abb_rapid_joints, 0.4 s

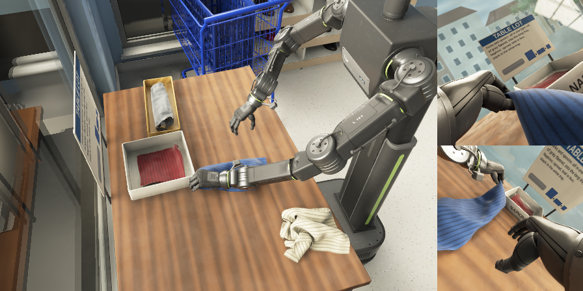R joints 30 39 -62 111 17 -62 57, 479 -90 898, 0 11 -99, 98 19 2, 56, tips 13 5 104, 18 74 105, 3 74 105, -11 74 102, -23 73 92. L joints 55 16 -100 41 -70 -30 165, 712 103 875, 62 -29 -73, -74 9 -66, 0, tips 12 -32 106, 14 -43 105, 3 -39 106, -11 -39 102, -24 -40 92. Torso joints 841. Base. Camera 737 882 1906, -11 -67 -74, -98 19 -3
T_ROB_R: MoveAbsJ [30.3,39.5,-61.6,111.2,16.8,-62.1,57.4], vmax, fine, tool0;
T_ROB_R: g_MoveTo 56.2;
T_ROB_R: Set_thumb [12.6,4.8,104.1];
T_ROB_R: Set_index [17.6,73.6,105.2];
T_ROB_R: Set_middle [3.3,73.5,104.9];
T_ROB_R: Set_ring [-10.9,73.6,101.9];
T_ROB_R: Set_little [-22.5,72.8,92.3];
T_ROB_L: MoveAbsJ [55.2,15.8,-99.7,41.2,-69.6,-30.5,164.7], vmax, fine, tool0;
T_ROB_L: g_MoveTo 0.0;
T_ROB_L: Set_thumb [12.5,-31.8,106.0];
T_ROB_L: Set_index [14.2,-43.1,105.4];
T_ROB_L: Set_middle [3.2,-39.5,106.0];
T_ROB_L: Set_ring [-10.9,-39.0,102.3];
T_ROB_L: Set_little [-23.6,-39.7,92.1];
Set_torso [841.4];
Set_base [0.0,0.0,0.0];

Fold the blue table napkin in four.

T_ROB_R: MoveAbsJ [30.5,39.2,-61.7,110.8,16.8,-62.1,57.3], vmax, fine, tool0;
T_ROB_R: g_MoveTo 55.9;
T_ROB_R: Set_thumb [12.9,4.6,104.4];
T_ROB_R: Set_index [17.2,74.2,105.7];
T_ROB_R: Set_little [-23.2,75.3,91.8];
T_ROB_L: MoveAbsJ [55.2,15.3,-100.1,39.9,-70.7,-30.3,166.4], vmax, fine, tool0;
T_ROB_L: g_MoveTo 0.1;
T_ROB_L: Set_thumb [14.9,-56.3,96.4];
T_ROB_L: Set_index [16.6,-29.7,99.7];
T_ROB_L: Set_middle [4.0,-33.1,102.6];
T_ROB_L: Set_ring [-10.8,-38.6,102.1];
T_ROB_L: Set_little [-23.3,-40.4,92.0];
Set_base [0.3,0.7,0.0];
